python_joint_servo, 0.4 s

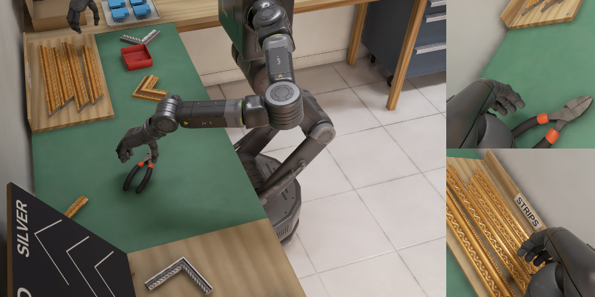R joints 76 66 -72 97 82 -58 4, 525 -328 142, 0 0 -100, 90 43 0, 61, tips 15 9 124, 21 85 125, 4 85 125, -13 85 122, -28 87 109. L joints 69 75 -79 102 90 -44 -13, 465 345 65, 0 0 -100, -81 59 -1, 63, tips 15 -7 124, 22 -84 126, 4 -86 125, -12 -89 122, -28 -83 110. Torso joints 317. Base. Camera 570 1444 1109, -23 -69 -69, -95 31 0
right.servo_j([1.327, 1.158, -1.252, 1.687, 1.427, -1.007, 0.074])
right.gripper.move(0.061)
right.move_thumb(0.015, 0.009, 0.124)
right.move_index(0.021, 0.085, 0.125)
right.move_middle(0.004, 0.085, 0.125)
right.move_ring(-0.013, 0.085, 0.122)
right.move_little(-0.028, 0.087, 0.109)
left.servo_j([1.199, 1.316, -1.375, 1.781, 1.574, -0.767, -0.228])
left.gripper.move(0.063)
left.move_thumb(0.015, -0.007, 0.124)
left.move_index(0.022, -0.084, 0.126)
left.move_middle(0.004, -0.086, 0.125)
left.move_ring(-0.012, -0.089, 0.122)
left.move_little(-0.028, -0.083, 0.110)
torso.move(0.317)
base.move(0.000, 0.000, 0.000)

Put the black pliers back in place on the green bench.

right.servo_j([1.327, 1.157, -1.252, 1.686, 1.427, -1.008, 0.074])
right.move_thumb(0.015, 0.008, 0.124)
left.servo_j([1.290, 1.410, -1.283, 1.905, 1.628, -0.931, -0.173])
left.gripper.move(0.075)
left.move_thumb(0.015, -0.001, 0.124)
left.move_index(0.022, -0.091, 0.126)
left.move_middle(0.004, -0.091, 0.125)
left.move_ring(-0.012, -0.094, 0.122)
left.move_little(-0.027, -0.093, 0.107)
